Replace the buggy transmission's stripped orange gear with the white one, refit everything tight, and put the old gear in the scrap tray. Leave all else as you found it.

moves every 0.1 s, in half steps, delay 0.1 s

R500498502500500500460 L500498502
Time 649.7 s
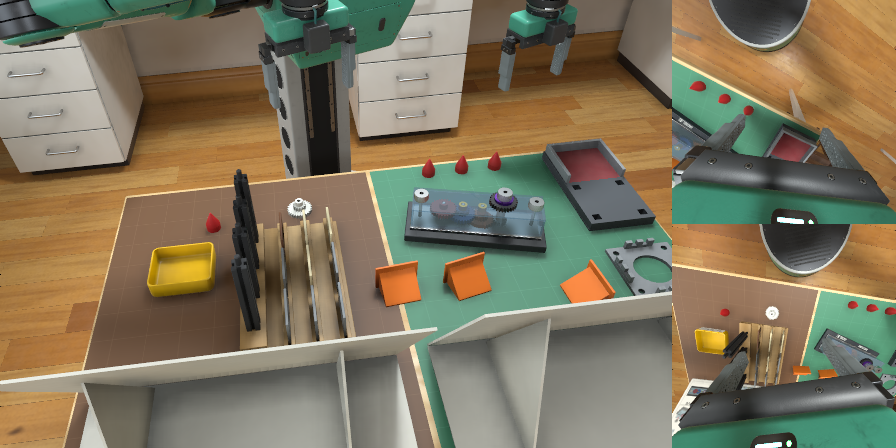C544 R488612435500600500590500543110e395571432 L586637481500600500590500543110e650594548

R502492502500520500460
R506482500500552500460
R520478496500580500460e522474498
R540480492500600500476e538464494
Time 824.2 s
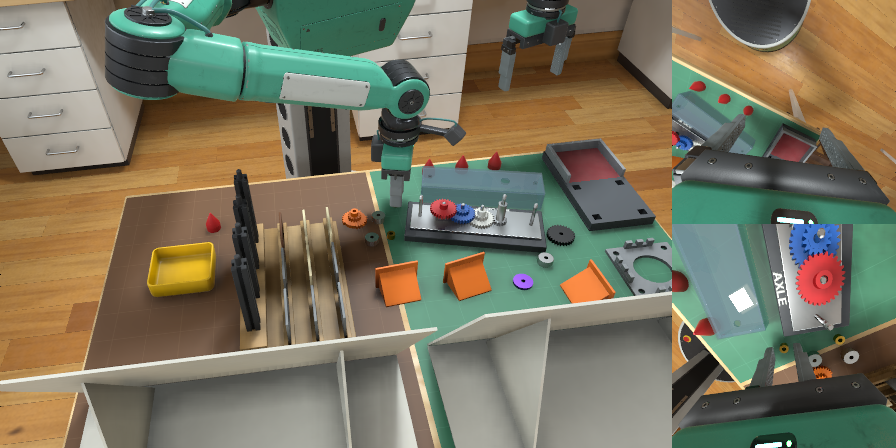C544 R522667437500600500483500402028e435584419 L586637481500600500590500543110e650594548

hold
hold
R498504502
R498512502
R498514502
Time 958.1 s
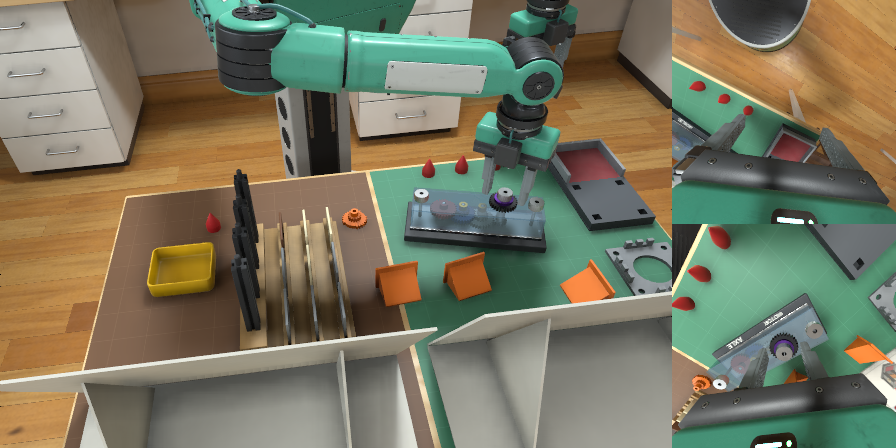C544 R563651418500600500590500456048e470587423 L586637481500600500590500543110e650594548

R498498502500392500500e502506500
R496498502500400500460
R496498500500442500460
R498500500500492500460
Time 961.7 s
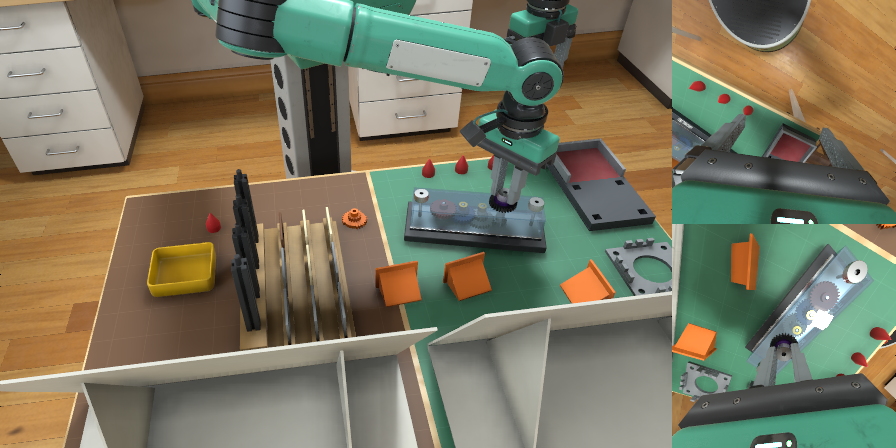C544 R563651418500600499435501576021e472575425 L586637481500600500590500543110e650594548

R496498502500558500500
hold
hold
hold
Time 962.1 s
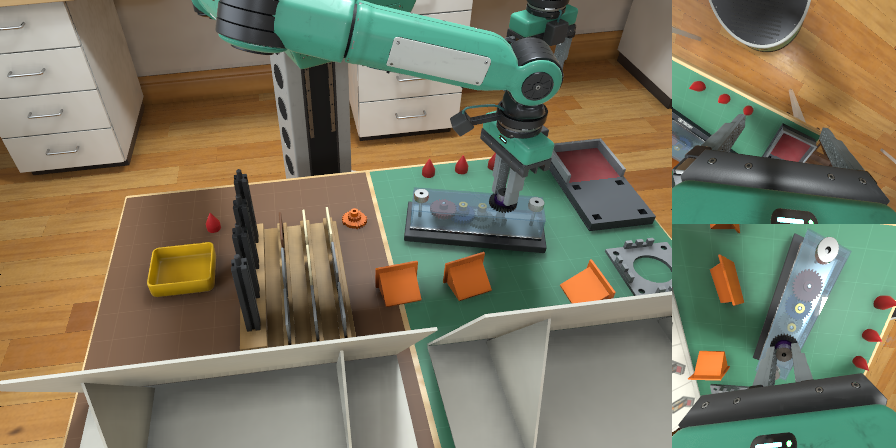C544 R563651418500600499463501593022e472574426 L586637481500600500590500543110e650594548

R498498502500504500516
hold
hold
hold
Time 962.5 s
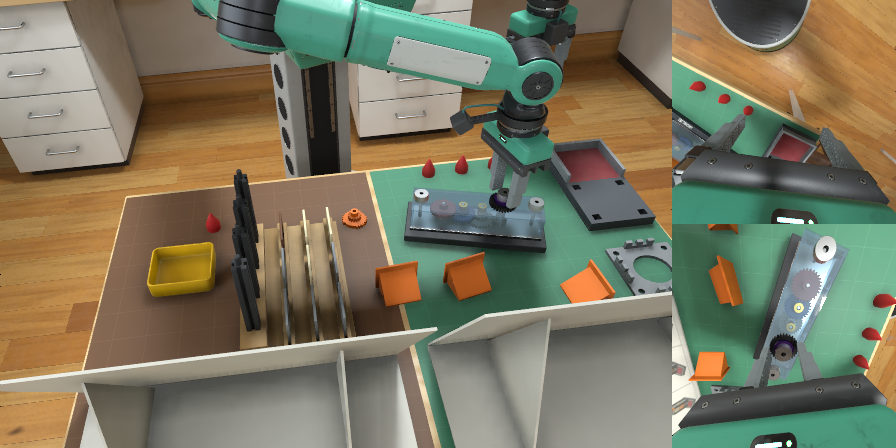C544 R563651418500600499465501594038e472574426 L586637481500600500590500543110e650594548

R496490500
R496478500
R490468502500482500490
R476464506500452500500
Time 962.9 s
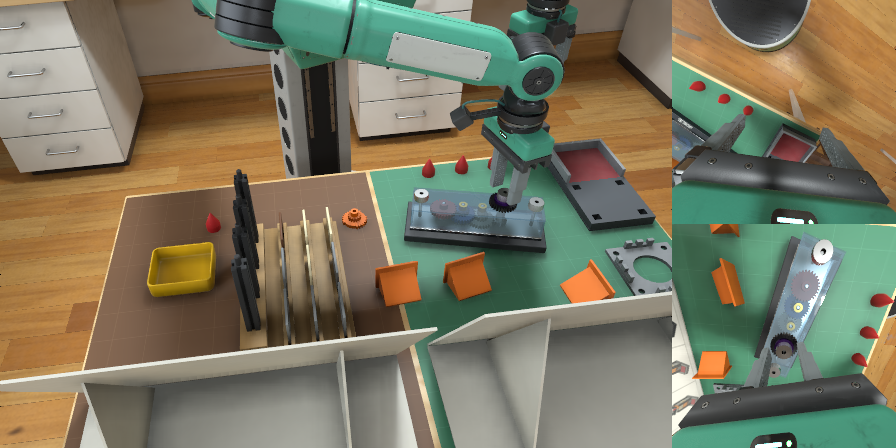C544 R563649418500600499464501593037e472573426 L586637481500600500590500543110e650594548

R454470508500422500500
R430486510502400500500
R410504514502392500500
R394514518500388500500
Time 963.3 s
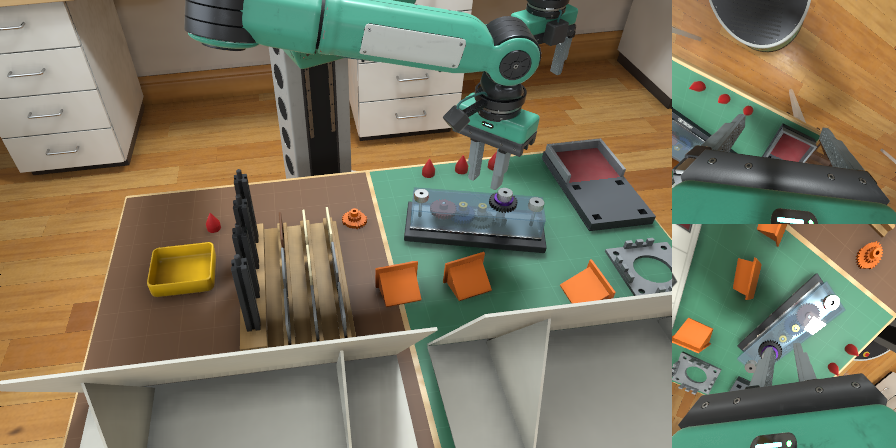C544 R552644420500600500418500557028e463571424 L586637481500600500590500543110e650594548

R388516520500388500500e396514484
R388514520500386500500e394514490
R386516520500386502500e394516496
R386518520500388502500e396520502
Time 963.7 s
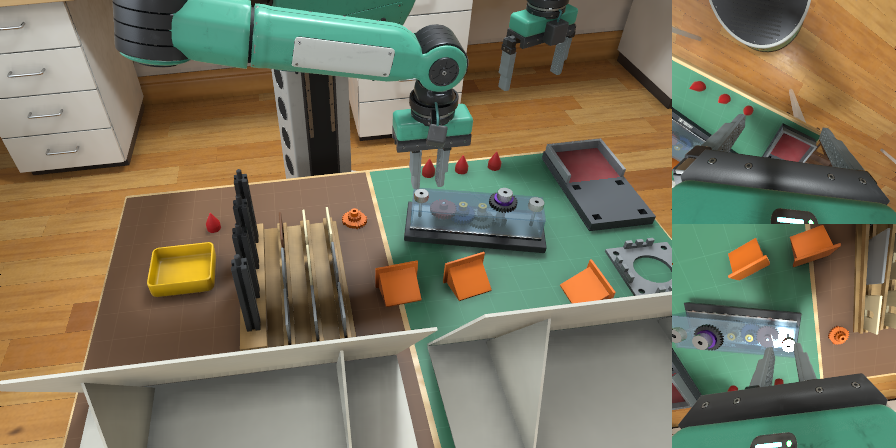C544 R530648423501600499402501480028e440574420 L586636481500600500590500543110e650594548

R392518518502386502500e398520508
R402516518502386502500
R420522514500394502500
R444528512500408500500
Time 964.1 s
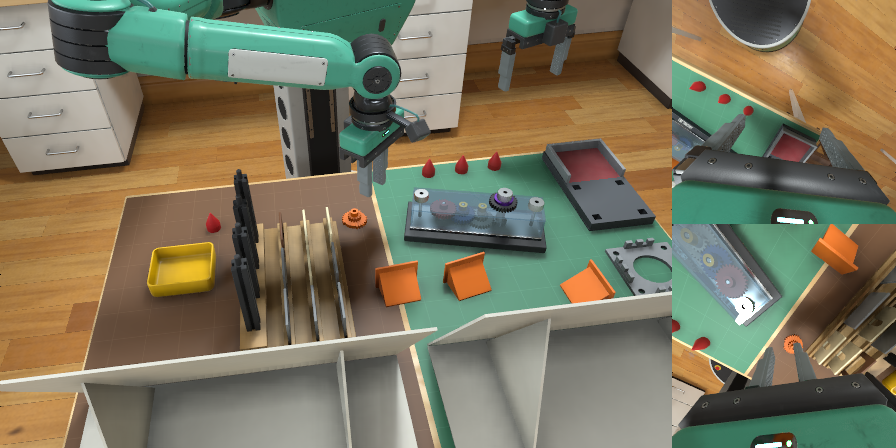C544 R508652427500600499447500415028e419578422 L586637481500600500590500543110e650595548

R468534506502434500500
R486534504500466500500
R496532502e506512496
R498528502e510510496
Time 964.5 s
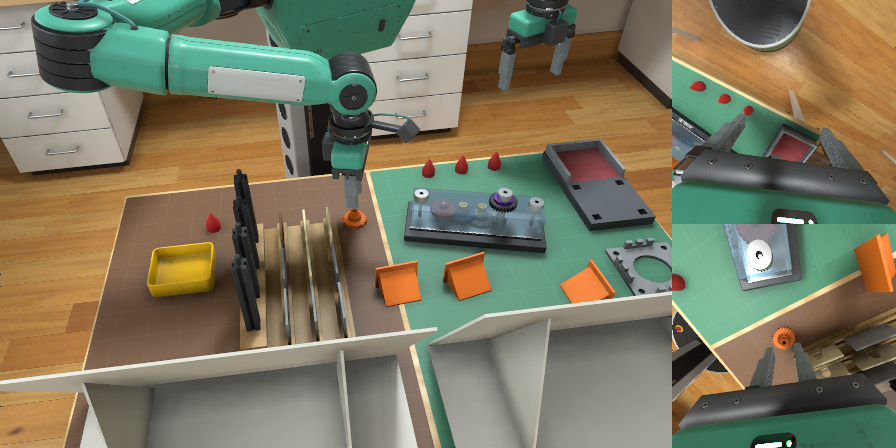C544 R502659428501600499484500401028e411583423 L586637481500600500590500543110e650595548

R500522502e508510496
R498518502e506508498
R500508500e506506498
Re504502500
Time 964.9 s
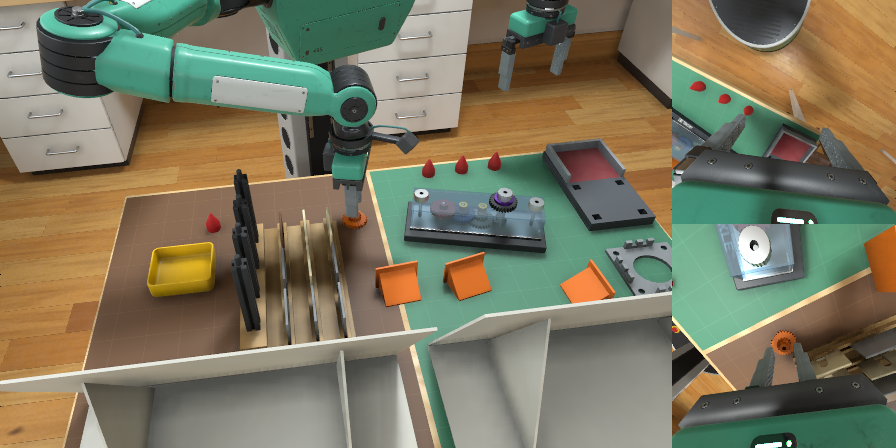C544 R502664427500600499483499401028e412584422 L586637481500600500590500543110e650594548

R500498502
hold
hold
hold
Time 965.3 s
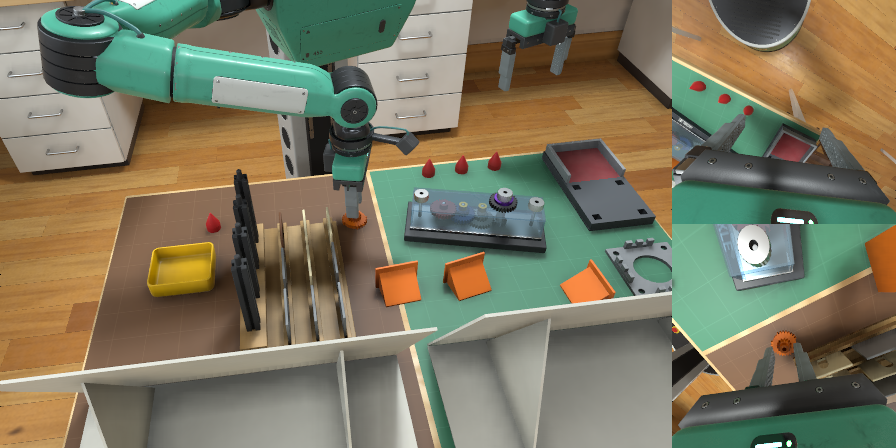C544 R502664428501600499483499401028e412584422 L586636481500600500590500543110e650595548

hold
R500500500
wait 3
R500506502
R500510502
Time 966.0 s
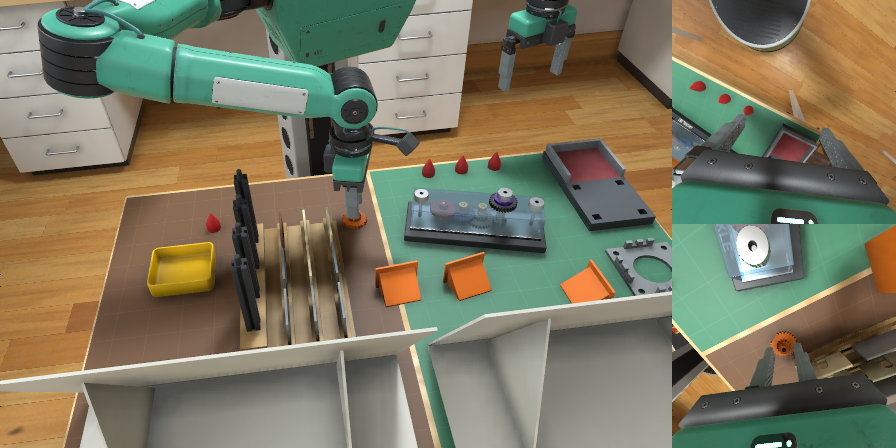C544 R502664427501600499483499401028e412585422 L586636481500600500590500543110e650595548

R500512502
R500508502
R498504502
R498502500500500500472
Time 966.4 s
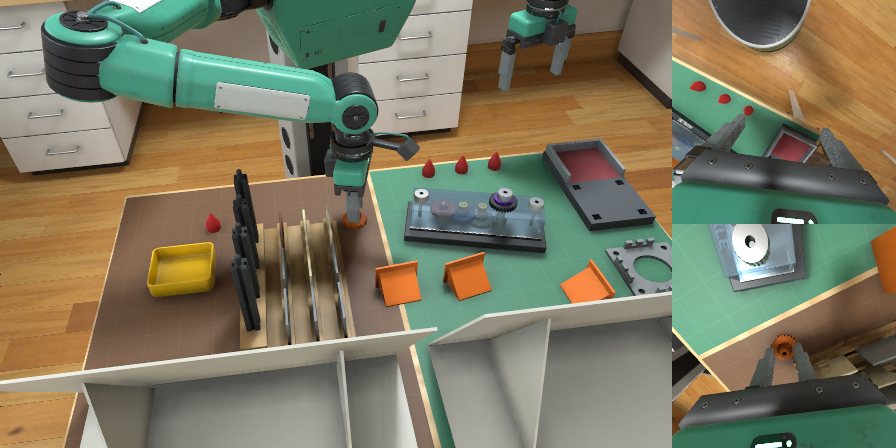C544 R503667427501600499483500401028e413586422 L586637481500600500590500543110e650595548

hold
hold
R500498502
R500496502
R500490502
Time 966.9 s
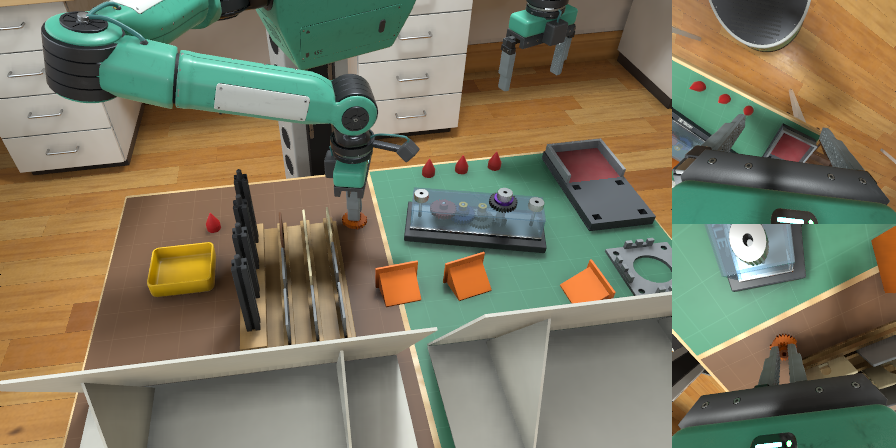C544 R503667427501600500483500401013e413586422 L586636481500600500590500543110e650595548

R498480502
R498468502
R500458502
R500456500
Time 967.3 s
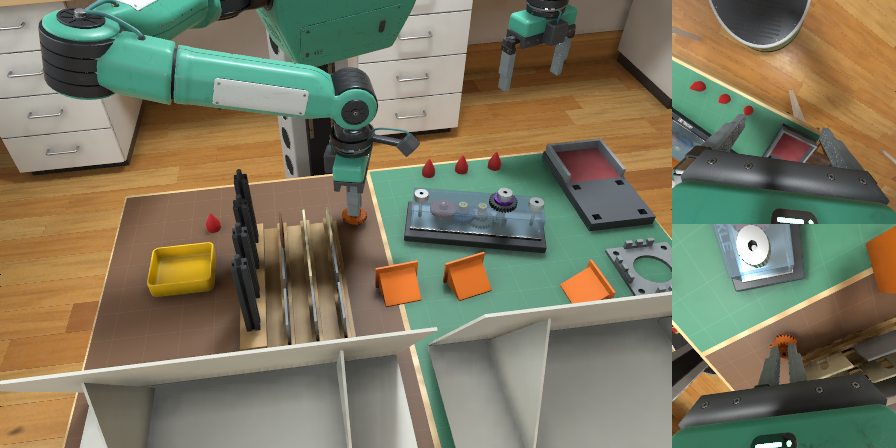C544 R503663427501600499483500401013e412585422 L586637481500600500590500543110e650595548

R496454500500502502500
R484448496500512500500
R470442490500522500500
R452428482500530500500e450470522
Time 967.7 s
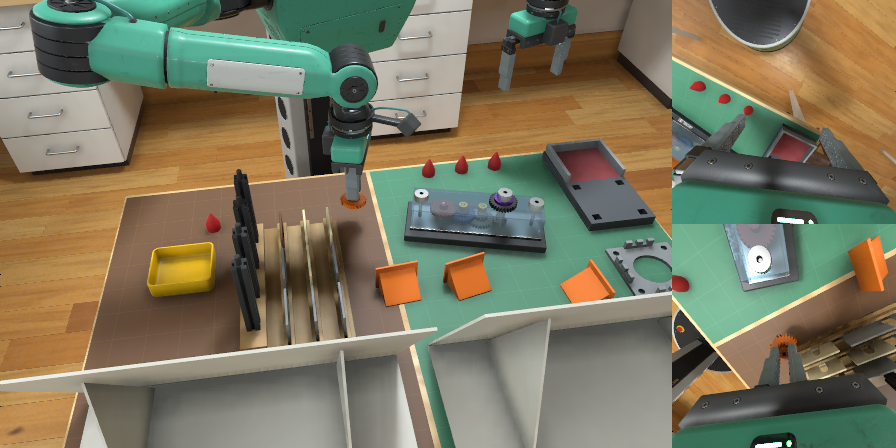C544 R502654427500600499480499402013e410581424 L586637481500600500590500543110e650595548

R440414476502534500500e440466530
R428398472500536500500
R420392470500538502500
R414392466500538502500
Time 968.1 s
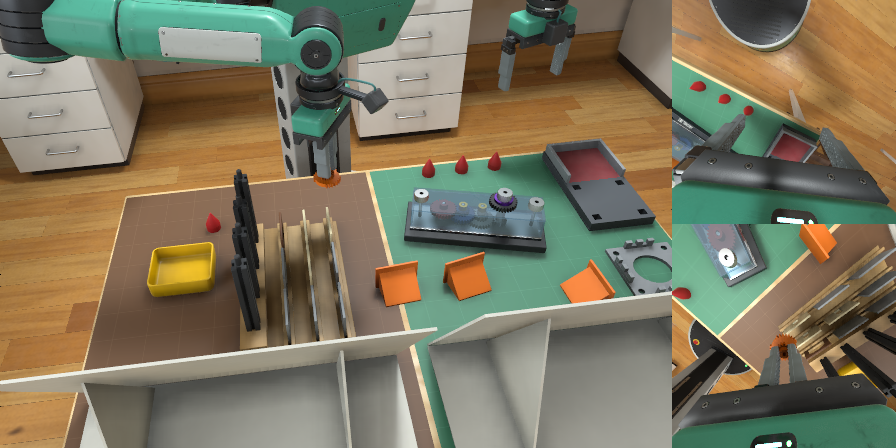C544 R490637422501600500458500409013e397574430 L586637481500600500590500543110e650594548

R406402462500538502500
R390442458500536502500e424508550
R374478450500536500500e418526556
R366498446500536500500e420538558
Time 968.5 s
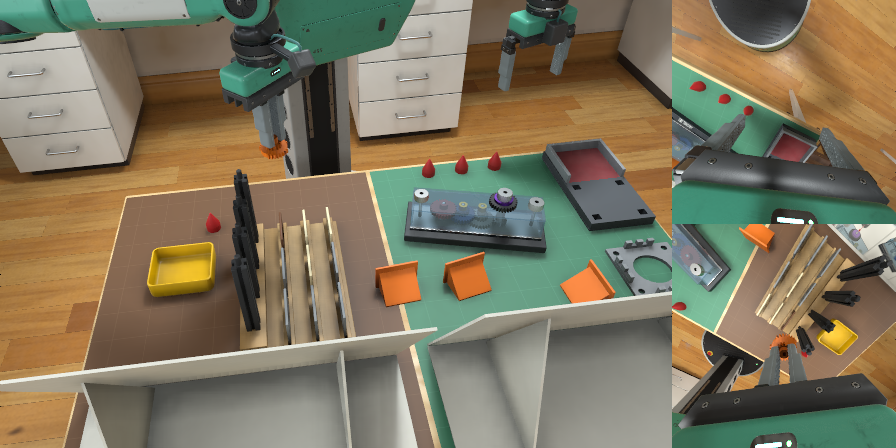C544 R470618414500600499435500424013e381573440 L586636481500600500590500543110e650594548

R366508448500538502500e430540556
R390548458500538502500
R418590470500538502500
R442610478500536502500
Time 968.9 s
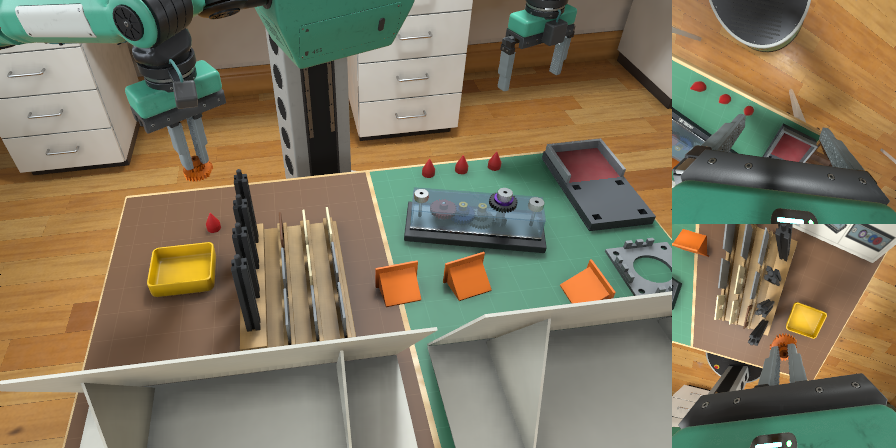C544 R444621404501600500417501444013e365582452 L586636481500600500590500543110e650594548

R458606484498536502500
R468590490498532500500
R476570494498526500500
R486552498500516500500
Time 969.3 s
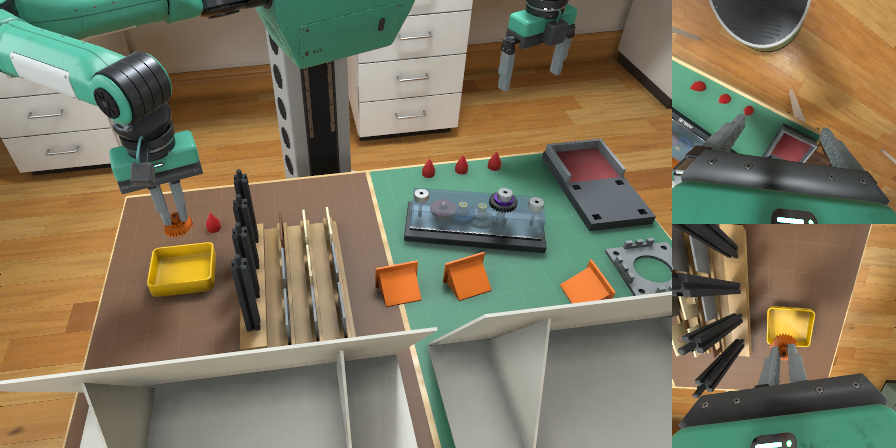C544 R434643399500600500406500467013e360590457 L586636481500600500590500543110e650594548

R496542500
R502534502
R502532502
R500524504
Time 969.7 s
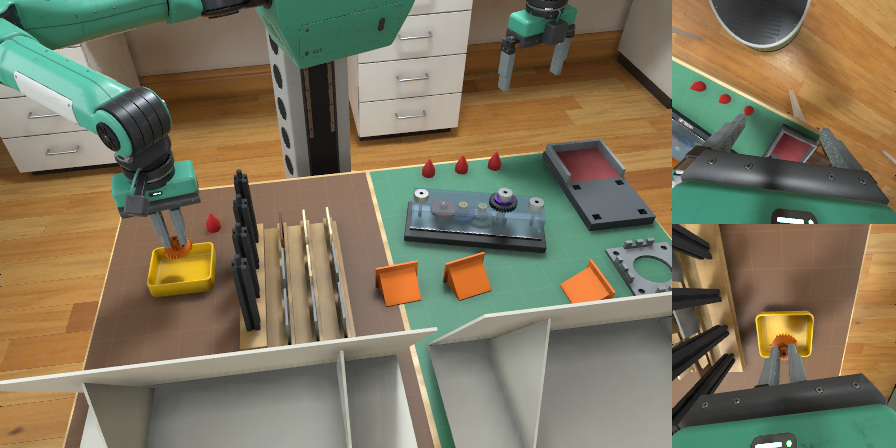C544 R433653399500600500404500474013e360592457 L586636481500600500590500543110e650594548

R500518502
R500508502
hold
hold
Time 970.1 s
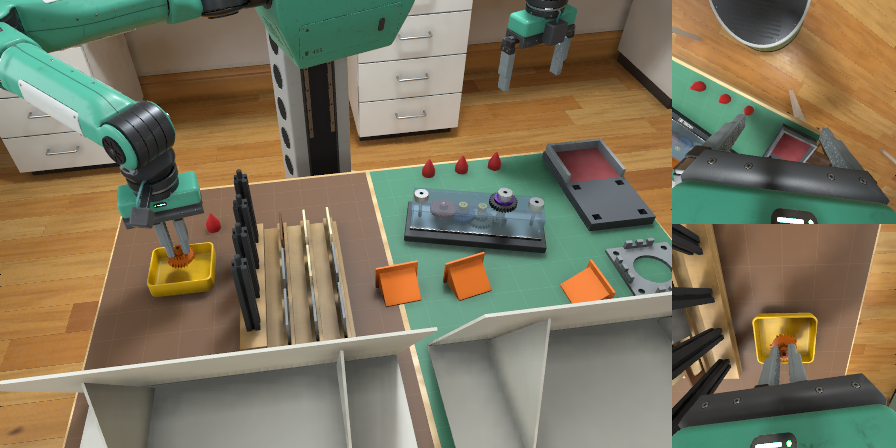C544 R433658399500600500404500473013e360592457 L586636481500600500590500543110e650594548

hold
hold
R502496504
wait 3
R498508494
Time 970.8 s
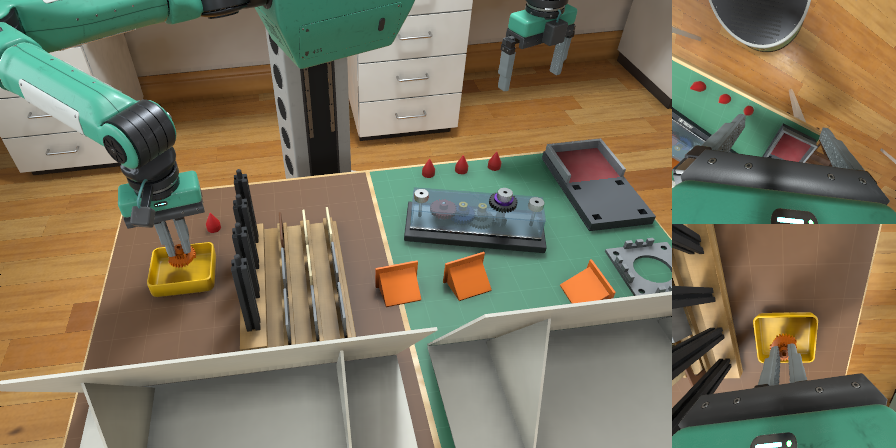C544 R433658399500600500404500473013e360592457 L586636481500600500590500543110e650594548

R498518486e510494488
R498526490e510494488
R500524496
R500522502498500500500
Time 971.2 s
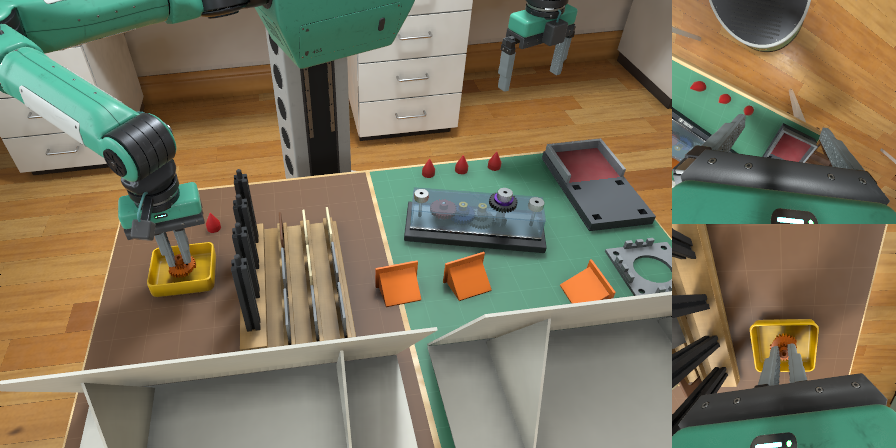C544 R432662397500600500404500474013e361592456 L586637481500600500590500543110e650594548

R500518502
R500512504
R500508502
hold
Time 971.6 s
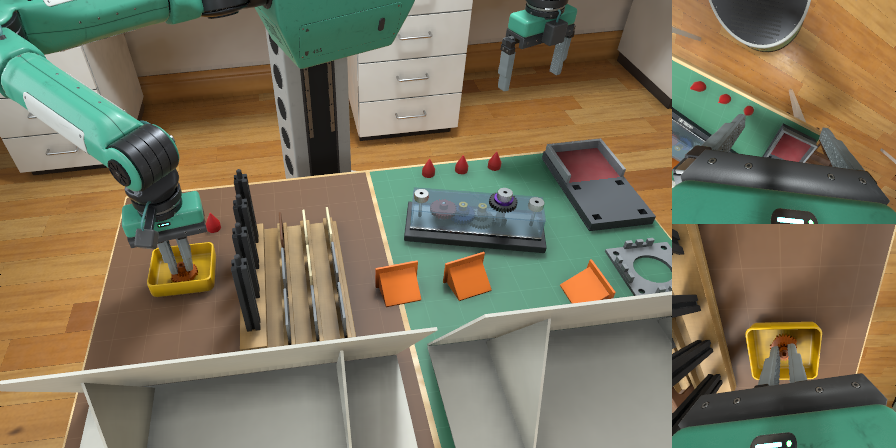C544 R432666397500600500404500474013e361592455 L586636481500600500590500543110e650594548

hold
hold
R500500502500500500515
hold
hold
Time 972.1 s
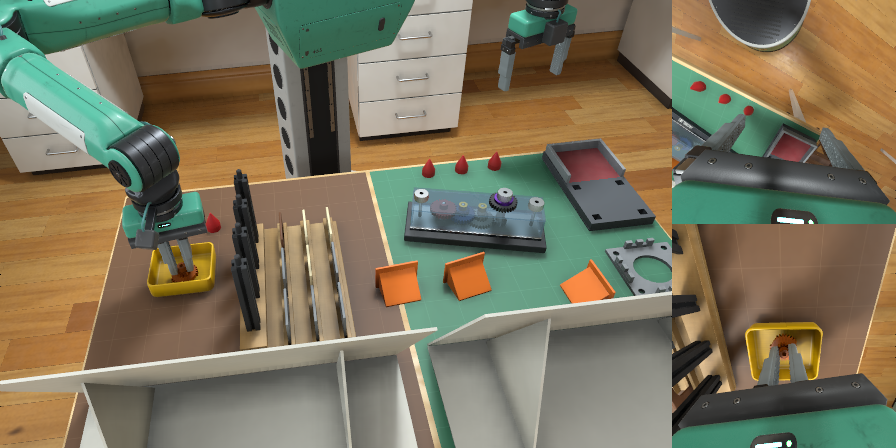C544 R432666397500600500404500474025e362592455 L586636481500600500590500543110e650594548

hold
R502492502
R502484502
R500476502
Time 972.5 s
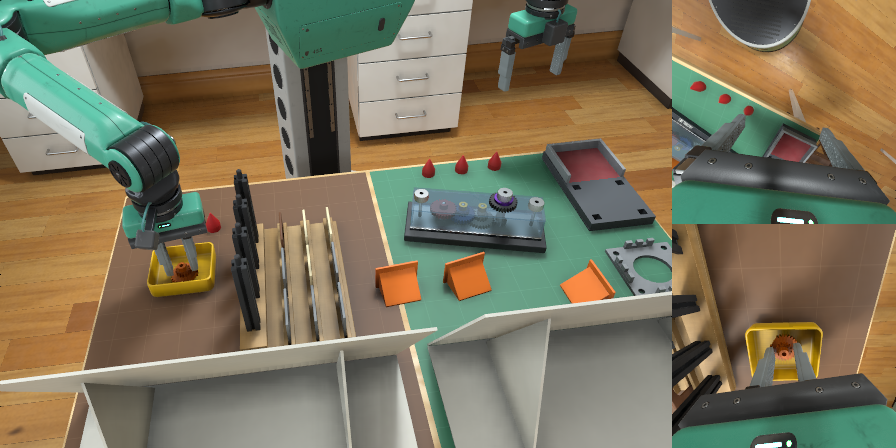C544 R432666397500600500404500474028e362592455 L586636481500600500590500543110e650594548

R500470502
R500466504500500500540
R500464508500500500540
R500454512500500500540
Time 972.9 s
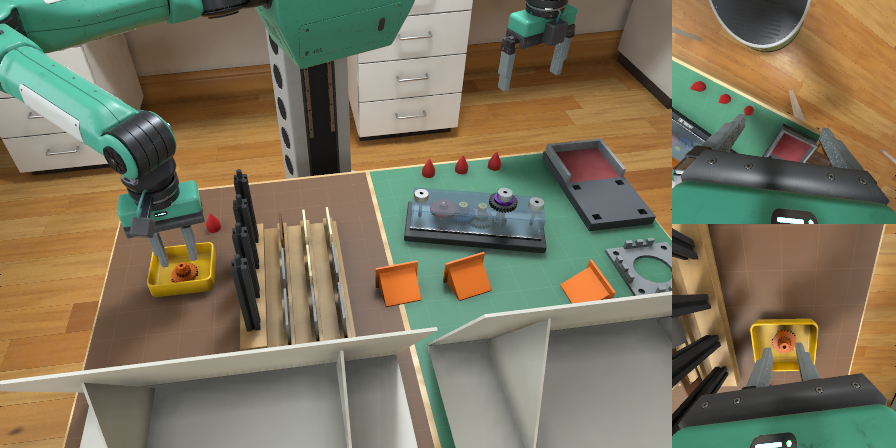C544 R432660397500600500404500474045e361592456 L586636481500600500590500543110e650594548

R502438514500500500540
R502422518500500500536
R502408522
R502402524
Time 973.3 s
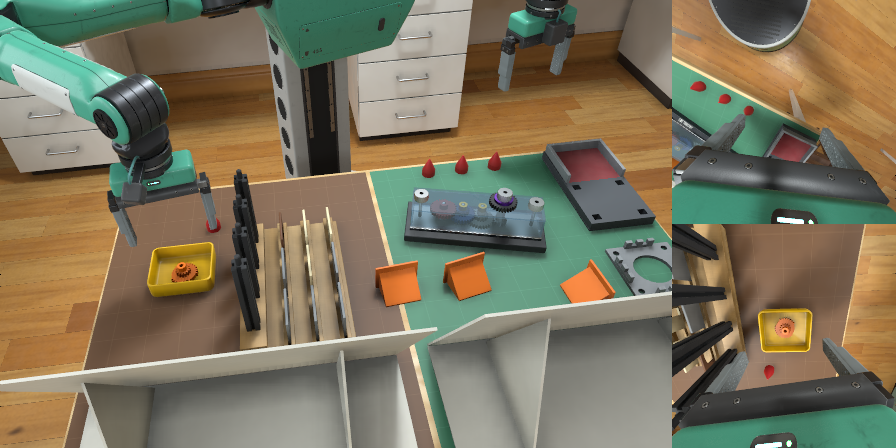C544 R433646400501600499404500473110e359591458 L586636481500600500590500543110e650594548

R502400526e502478502
R504412538e496486506
R506434562e490498514
R506466580e484510522
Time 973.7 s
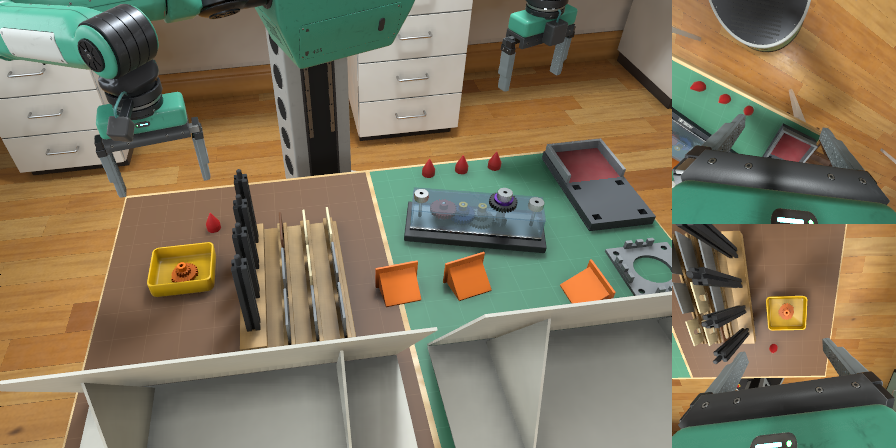C544 R433627407501600499404500473110e358588460 L586636481500600500590500543110e650594548

R504488584e484514524
R504508568e486514522
R504522546
R502522524
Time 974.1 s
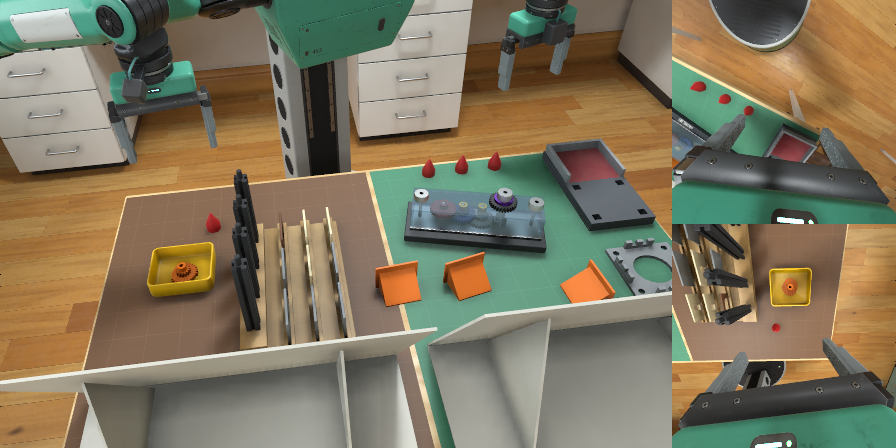C544 R434626421500600499404500474110e354591465 L586636481500600500590500543110e650594548

hold
R500502504
hold
hold
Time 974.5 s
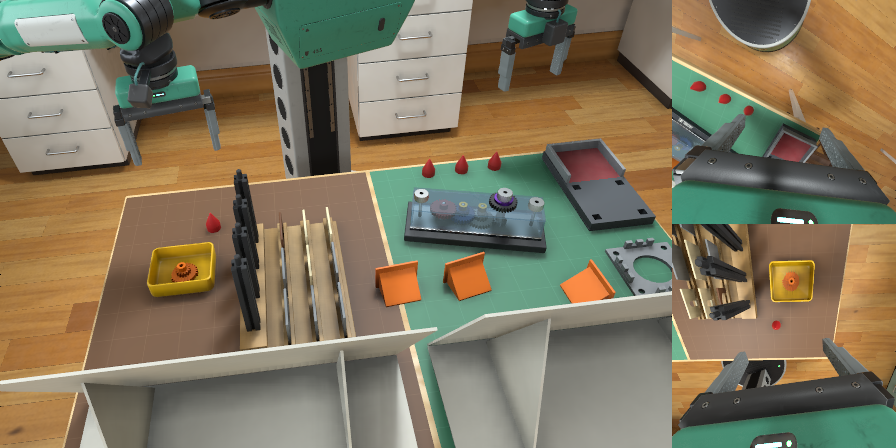C544 R434629423500600500404500473110e354592467 L586636481500600500590500543110e650594548

hold
hold
hold
hold
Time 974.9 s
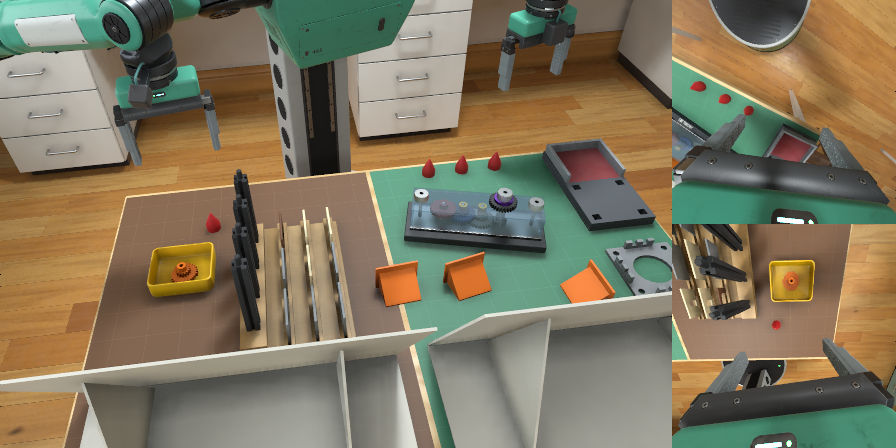C544 R434629423500600500404500473110e353593467 L586636481500600500590500543110e650594548

hold
